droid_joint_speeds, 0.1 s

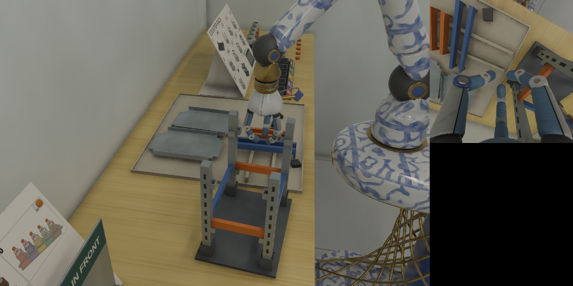R joints -5 18 16 117 -11 48 -55, 426 113 157, -1 -7 -100, 12 99 -7, 23, tips 0 -20 146, 17 9 147, -17 10 146. Torso joints 589. Base. Camera 367 1050 749, 17 -82 -55, -98 -20 0

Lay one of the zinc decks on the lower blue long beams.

[0.23, 0.49, -0.07, -0.52, -0.03, 0.04, -0.40, 0.64, 0.000, -0.059, 0.000, 0.046, 0.034, 0.000, -0.056, 0.033, 0.000, 0.000, 0.000, 0.000, 0.00]
